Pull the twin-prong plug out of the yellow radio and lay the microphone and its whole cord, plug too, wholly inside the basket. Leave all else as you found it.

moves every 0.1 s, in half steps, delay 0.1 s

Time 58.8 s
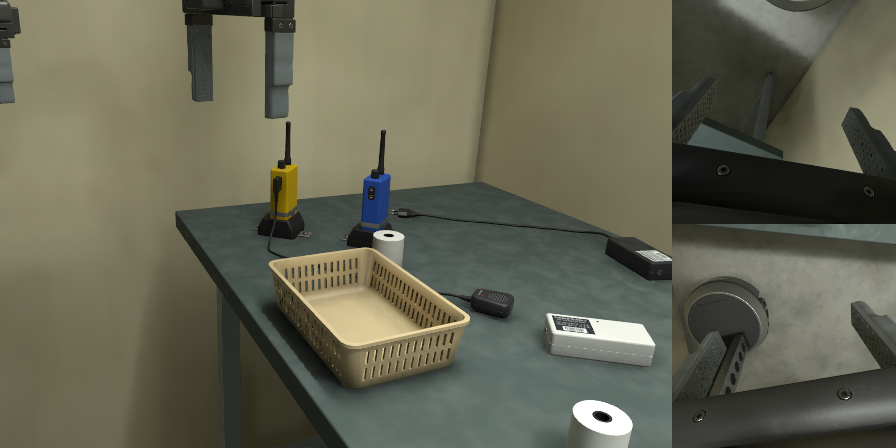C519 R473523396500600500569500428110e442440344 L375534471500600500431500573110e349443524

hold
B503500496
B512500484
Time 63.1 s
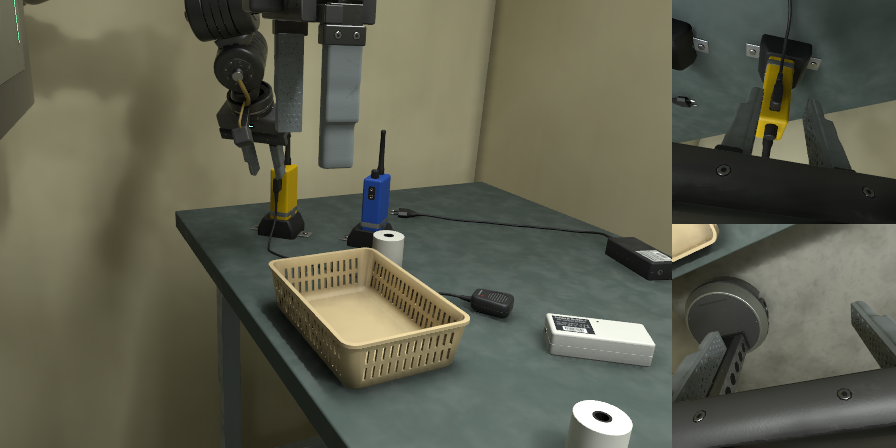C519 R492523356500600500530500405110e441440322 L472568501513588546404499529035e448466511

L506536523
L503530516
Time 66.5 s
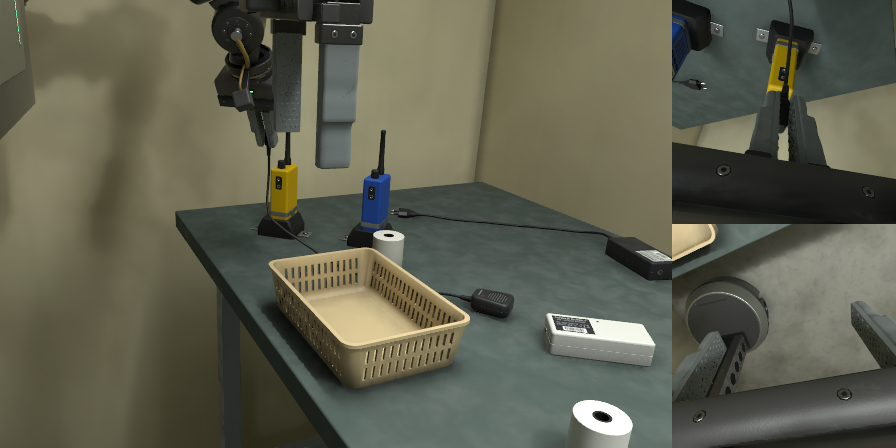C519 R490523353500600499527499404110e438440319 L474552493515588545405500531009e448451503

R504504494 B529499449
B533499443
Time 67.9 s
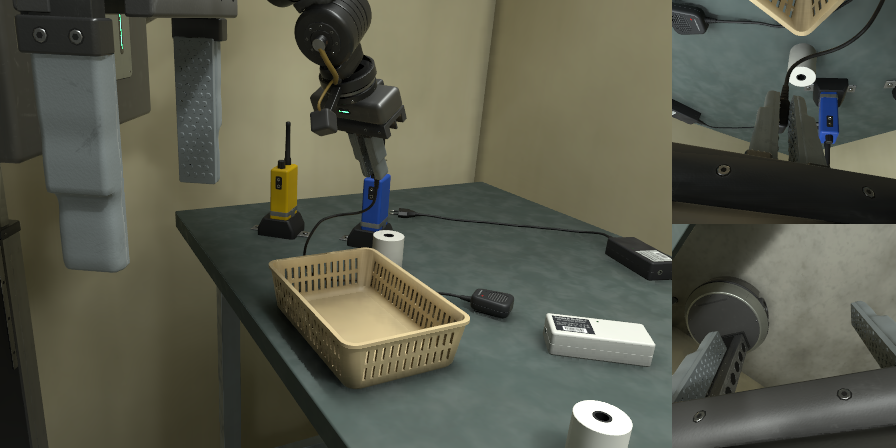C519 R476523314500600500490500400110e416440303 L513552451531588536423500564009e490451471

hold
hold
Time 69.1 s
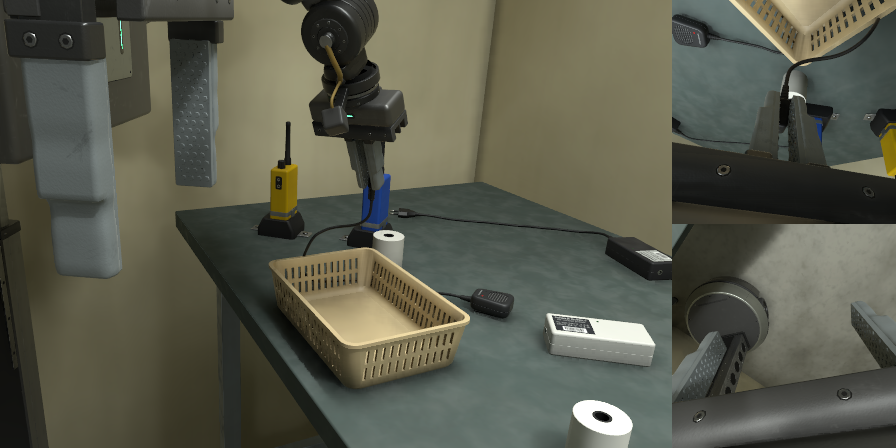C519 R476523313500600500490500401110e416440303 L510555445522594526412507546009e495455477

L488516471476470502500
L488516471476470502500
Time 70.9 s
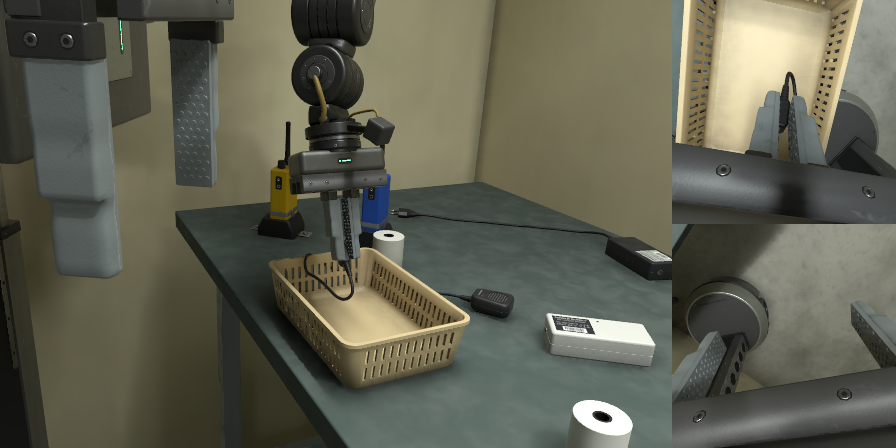C519 R476523314500600500490500401110e416440303 L502576420514594469409500460009e508486495

L498562500
L500546502
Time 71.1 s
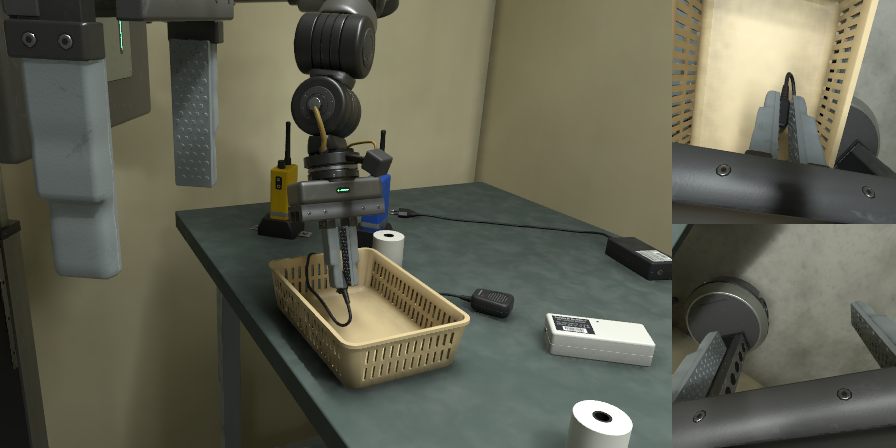C519 R476523313500600500490500401110e416440303 L502584420513594469409500460009e508491495

L500534500
L500520500
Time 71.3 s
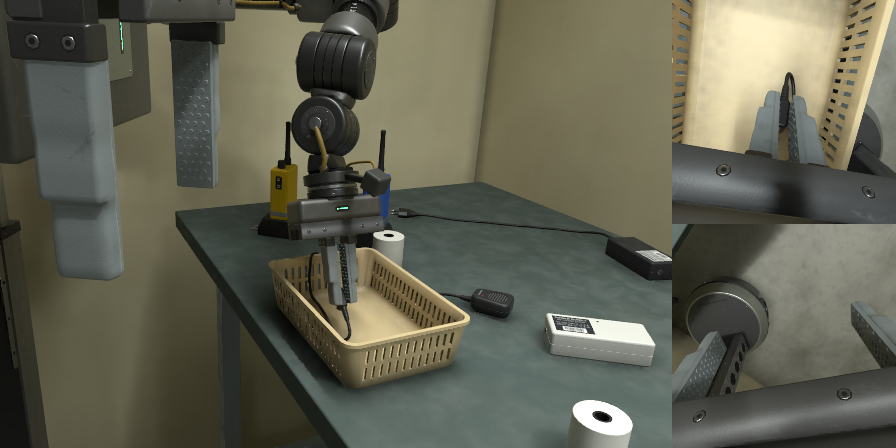C519 R476523314500600500490500401110e416440303 L503588420514594469409500460009e508494494

hold
hold
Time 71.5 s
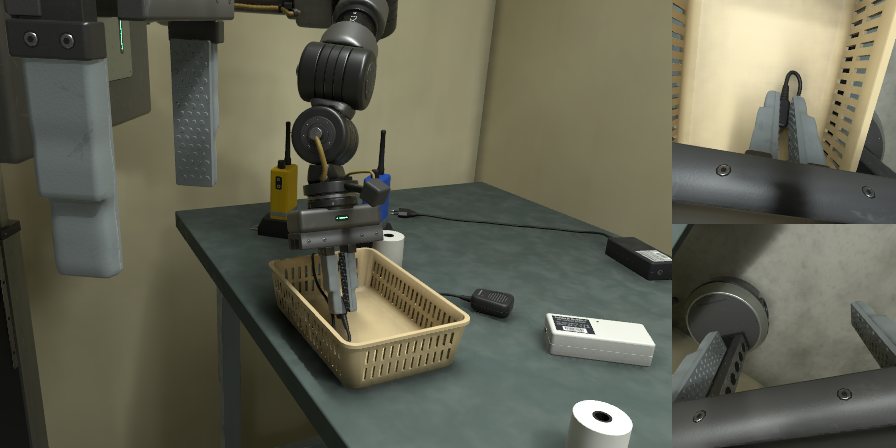C519 R476523314500600500490500401110e416440303 L502590420514594469408500460009e508495494

hold
L500500500500500500540
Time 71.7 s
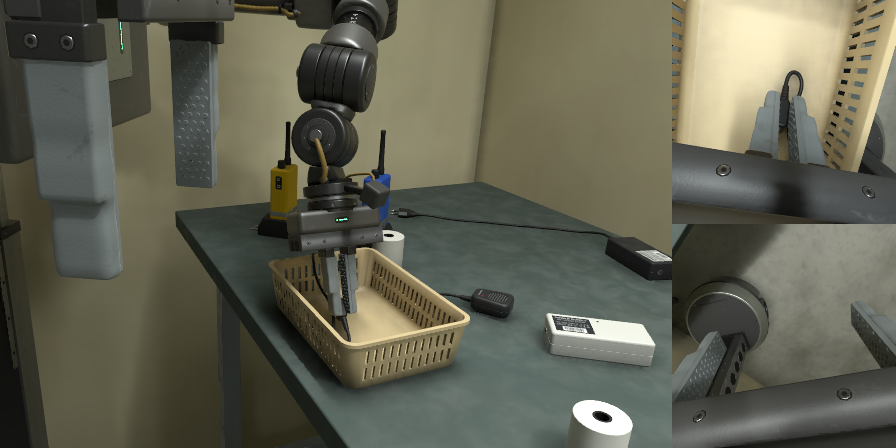C519 R476523313500600500490500401110e416440303 L502590420514594469408500460009e508495494

hold
hold
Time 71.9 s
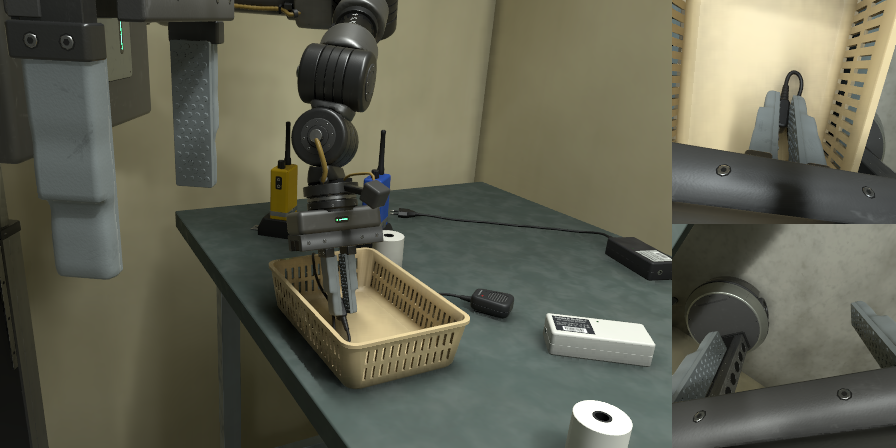C519 R476523314500600500490500401110e416440303 L502590420514594469408500460023e508495494

hold
hold
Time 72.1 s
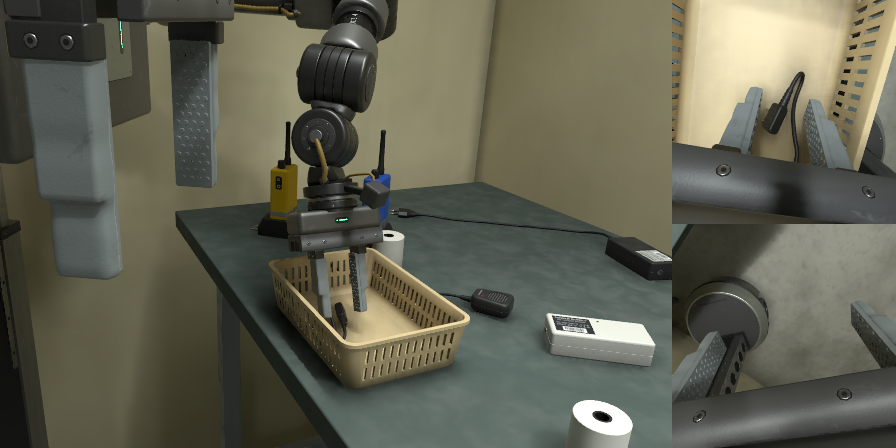C519 R476523313500600500490500401110e416440303 L502590420514594469408500460049e508495494

hold
L498496502
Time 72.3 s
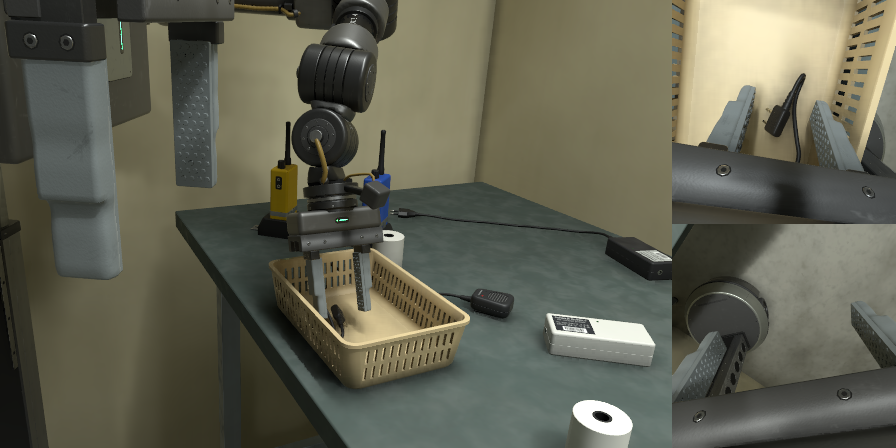C519 R476523313500600500490500401110e416440303 L502590420514594469408500460049e508495494

L498484502
L498466504
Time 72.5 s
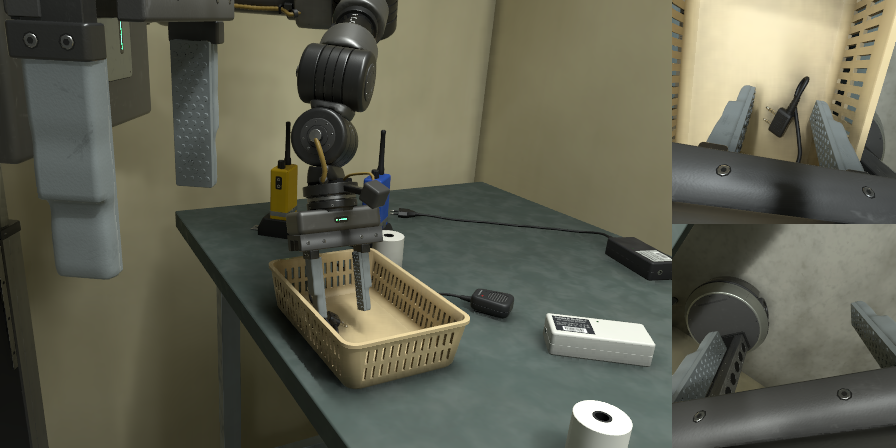C519 R476523313500600500490500401110e416440303 L502589420514594469408500460049e508495494

L497436508502494502500
L499414512504486504500
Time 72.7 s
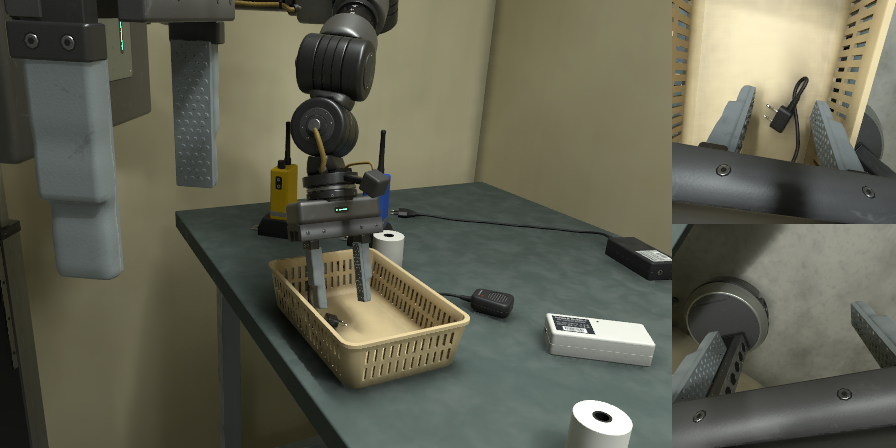C519 R476523313500600500490500401110e416440303 L502583421514594469409500459049e508490495

L513408519508476507500
L532426527509470509500
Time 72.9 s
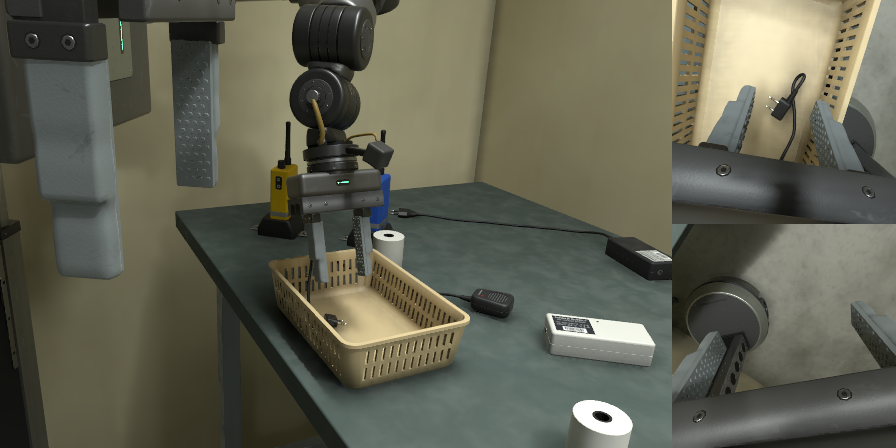C519 R476523314500600500490500401110e416440303 L503574422514595472412499452049e508483496

L565464535511466509500
L593498541511464511500e499490510
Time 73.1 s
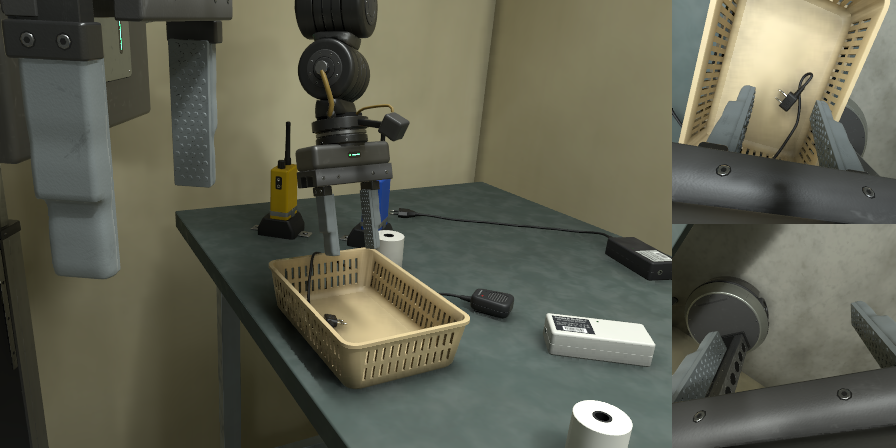C519 R475523313500600500490500401110e416440303 L508569425514596477418498442049e507478497

L609518547511464511500
L609520545509466509500
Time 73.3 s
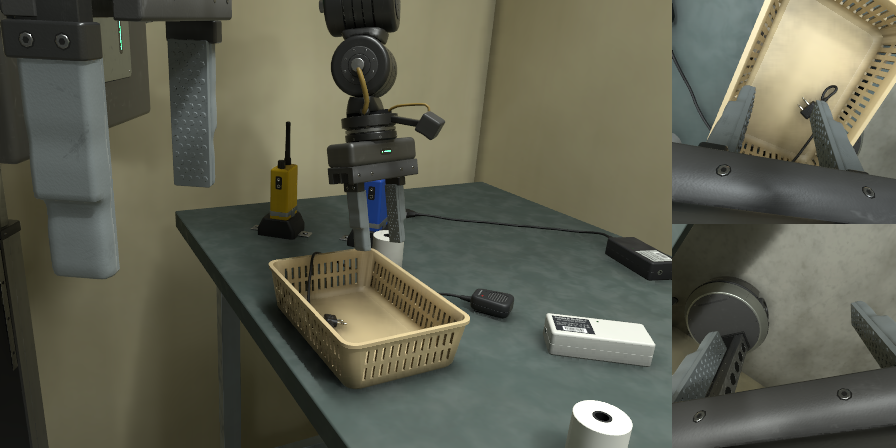C519 R476523314500600500490500401110e416440303 L519570430513598482426497432049e507479498

L609522547511466509500
L607520545509466509500
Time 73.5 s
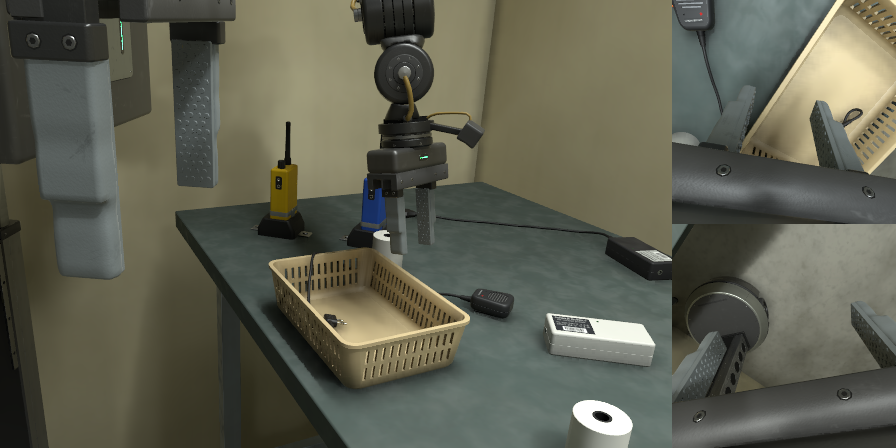C519 R476523314500600500490500401110e416440303 L530572434511599487435498424049e508481498

L605520542509468507500
L597518540509470507500
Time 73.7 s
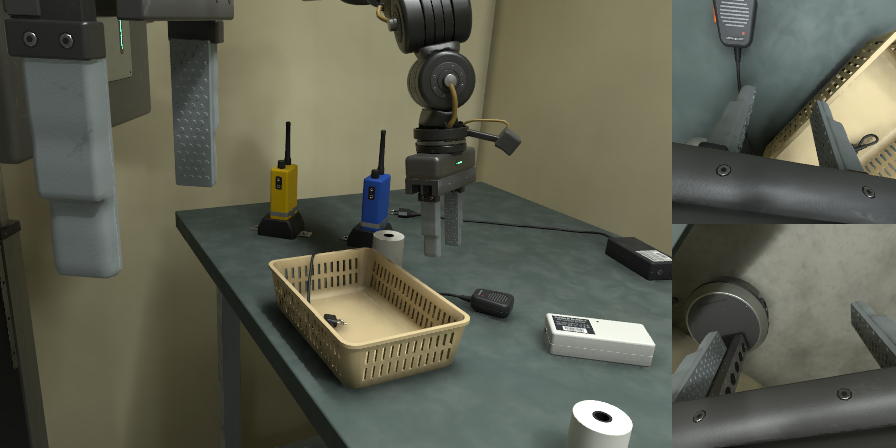C519 R476523314500600500490500401110e416440303 L540574438509599492444498417049e508483495

L576514530508478505500
L549508520506484502500
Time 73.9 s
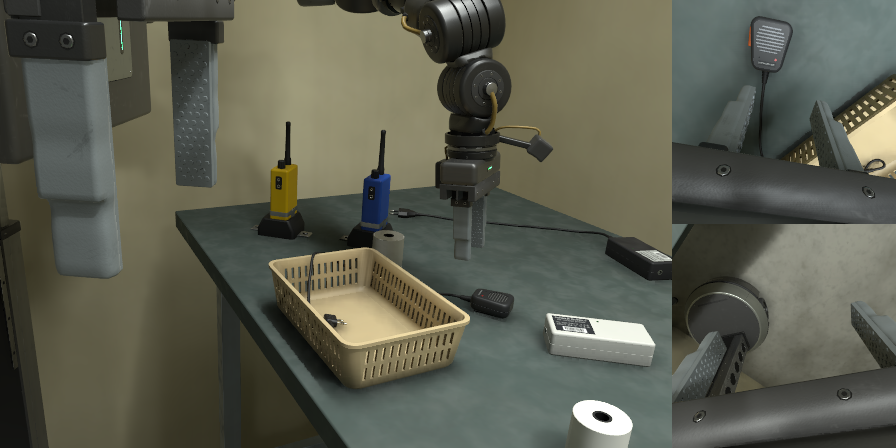C519 R476523314500600500490500401110e416440303 L549576442507600495452499412049e507486490

L521504508
hold
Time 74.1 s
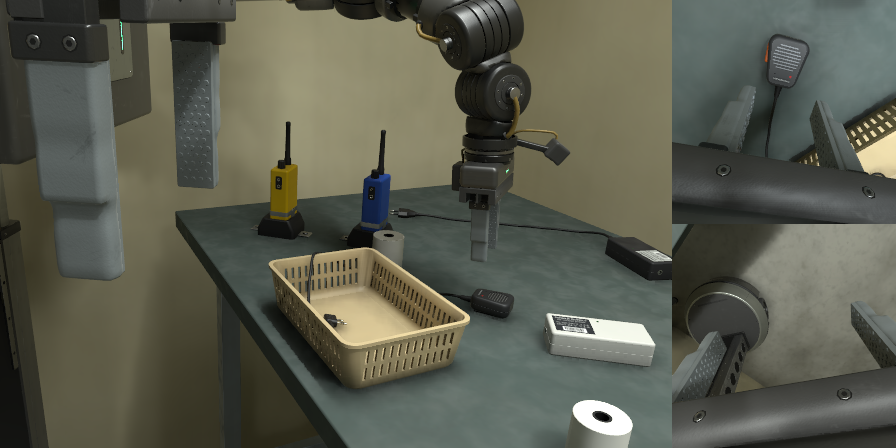C519 R476523313500600500490500401110e416440303 L552577443507600497455500411049e507487488

L500500502
hold
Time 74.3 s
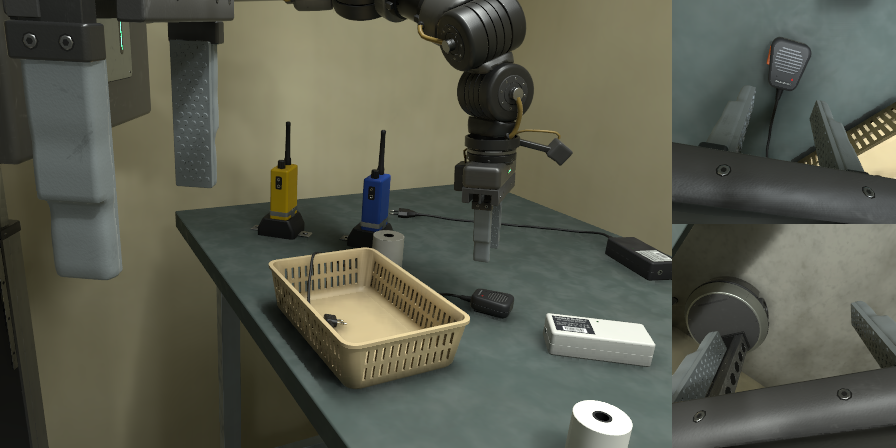C519 R476523313500600500490500401110e416440303 L552577443507600497455500411049e507487487

hold
L500512500498500500513
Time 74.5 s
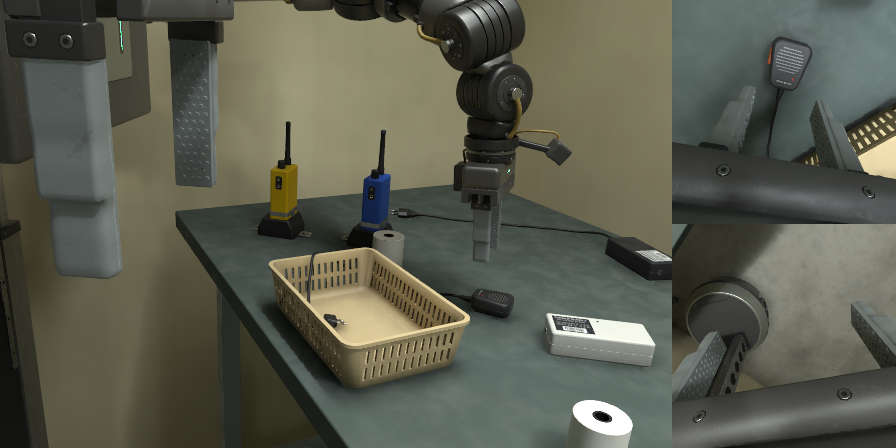C519 R476523314500600500490500401110e416440303 L552577443507600497455500411049e507487488

L500528500498502498500
L498550500498502496500
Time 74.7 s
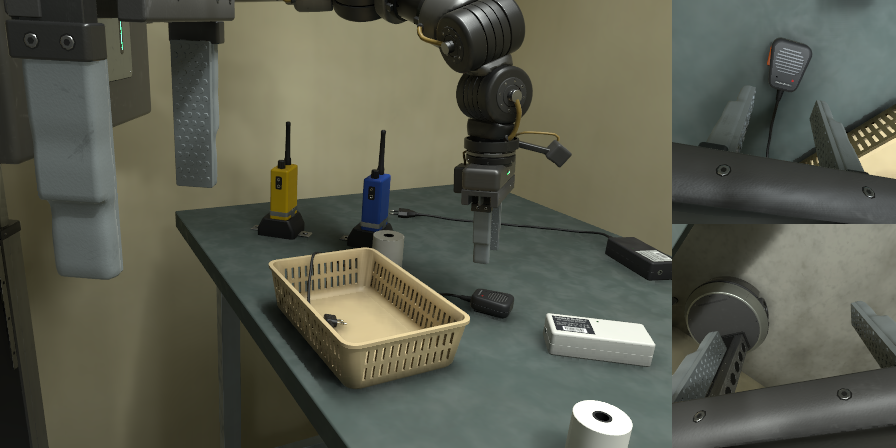C519 R476523313500600500490500401110e416440303 L552579443508600496454500411060e507489488

L498564500498504494500
L500566500498502496500
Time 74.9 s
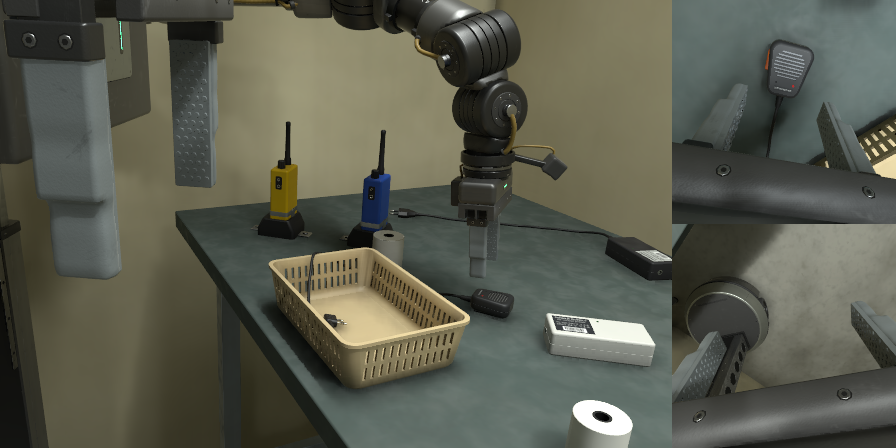C519 R476523314500600500490500401110e416440303 L552585443509599496453501411062e507493489

L502558498
L502544496
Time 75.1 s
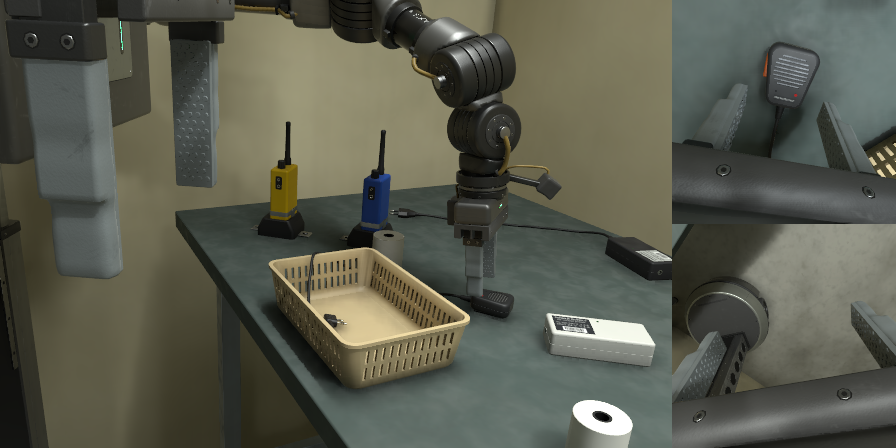C519 R476523314500600500490500401110e416440303 L552591443510599495453500412062e507497488

L502534498
L502520500
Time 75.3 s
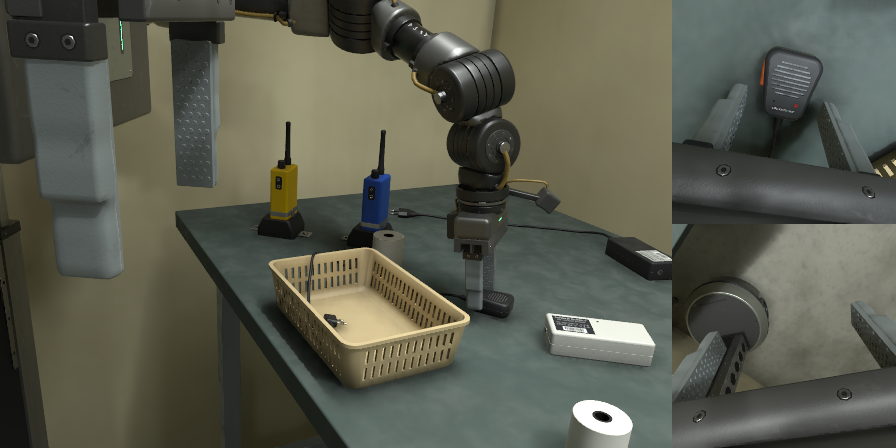C519 R476523313500600500490500401110e416440303 L552595443510599495453500412062e507500487

hold
hold
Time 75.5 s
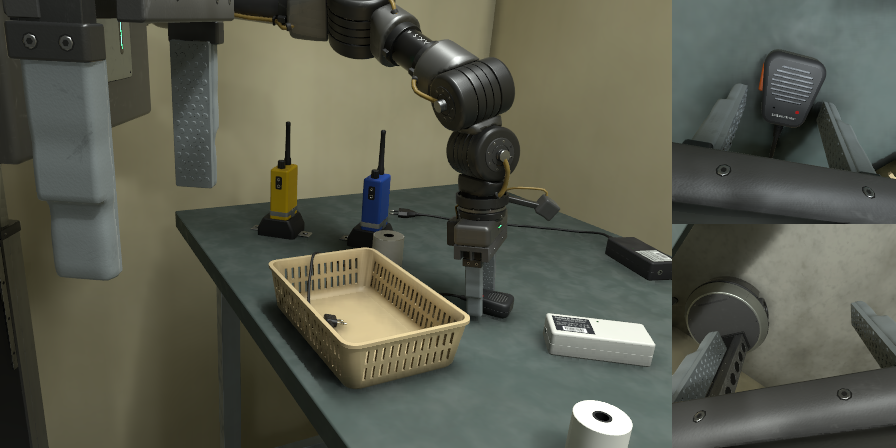C519 R476523314500600500490500401110e416440303 L552596443510599495453500412062e506501486

L498500500
hold
L500500500500500500460
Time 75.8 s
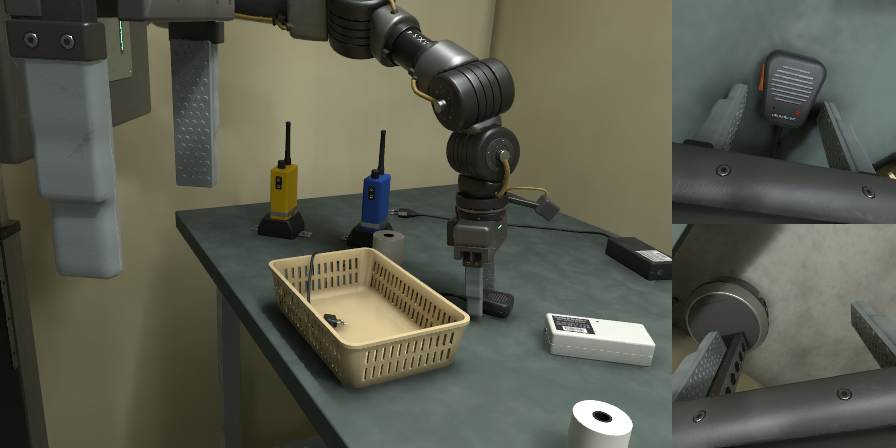C519 R476523314500600500490500401110e416440303 L552596443510599495453500412062e506501487

L500500500500500500460
L500500500500500500460
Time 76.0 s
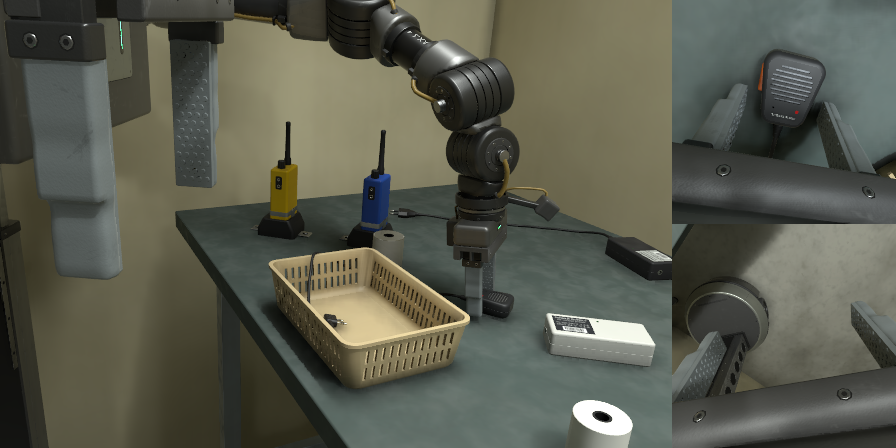C519 R476523313500600500490500401110e416440303 L552596443510599495453500412051e506501486

L498500500500500500460
L500498500500500500490
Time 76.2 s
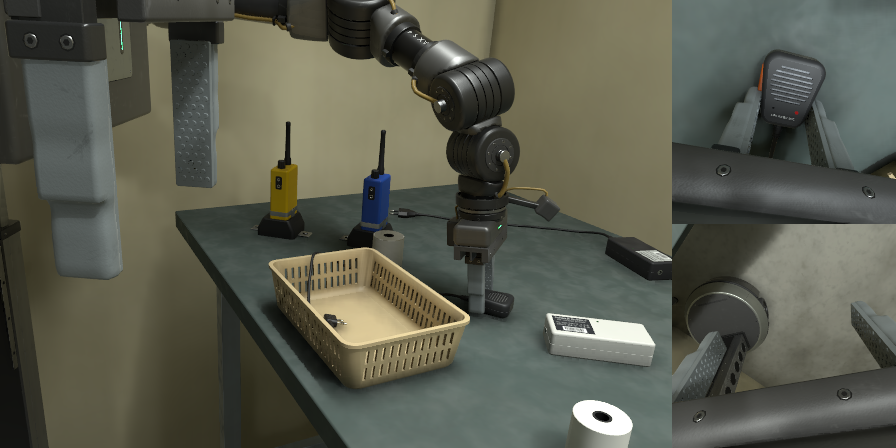C519 R476523314500600500490500401110e416440303 L552596442510599495453500412038e506501486

L500498500500500500490
L500494500500500500490
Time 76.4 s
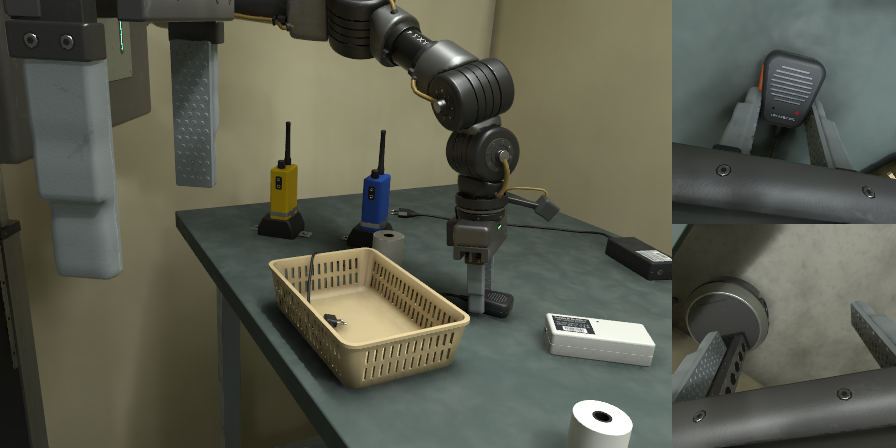C519 R476523313500600500490500401110e416440303 L552596442510599495453500412038e506501486

L498484500
L496470500
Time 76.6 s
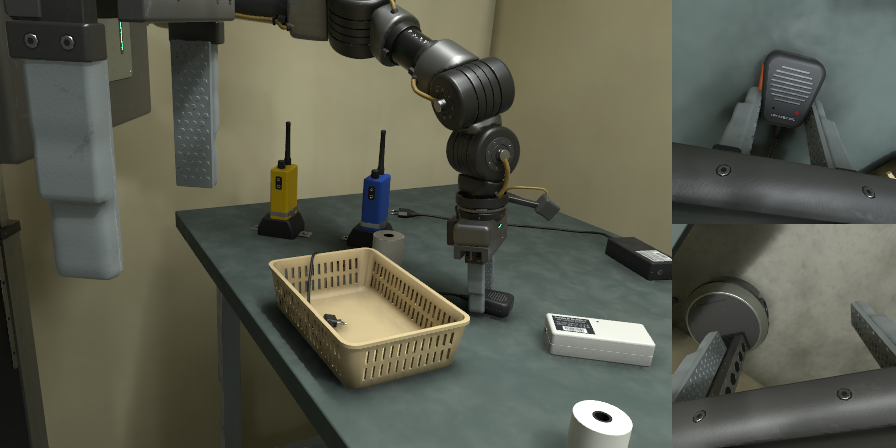C519 R476523313500600500490500401110e416440303 L552595442510599495453501412037e507500487

L494456500
L488436495
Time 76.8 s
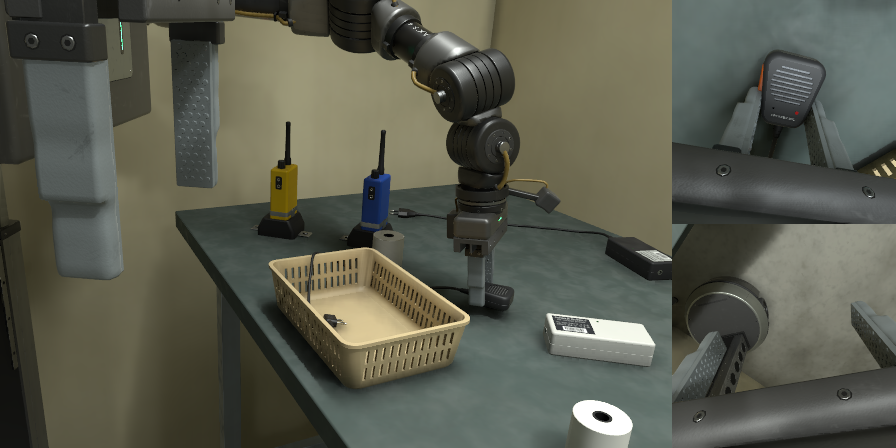C519 R476523313500600500490500401110e416440303 L552591442510599495453501412038e507497488

L485414493498500500500
L477400486498502500500
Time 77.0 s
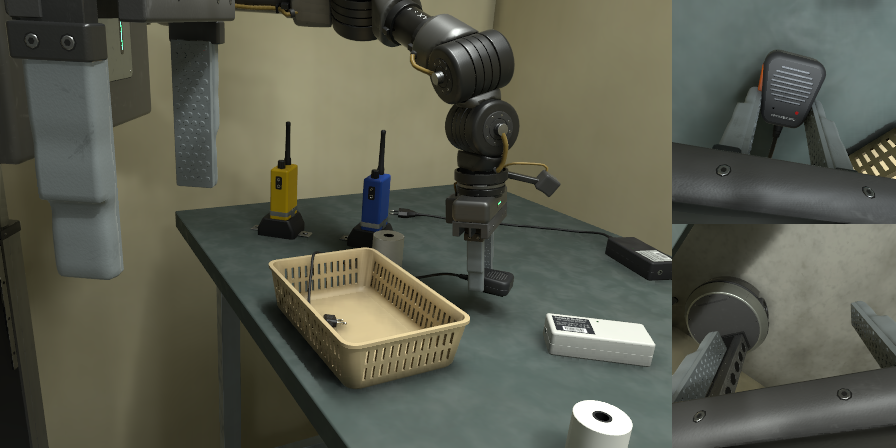C519 R476523313500600500490500401110e416440303 L550583441511599495453500412038e507491490

L470398480500506500500e494420506
L458402469500514500500
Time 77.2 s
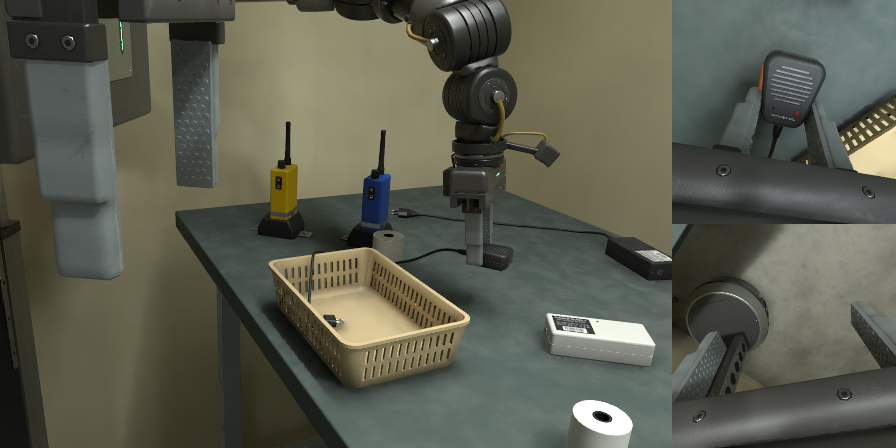C519 R476523314500600500490500401110e416440303 L547573440511599494452500412038e507483492

L449410456500524500500
L442418447500530502500
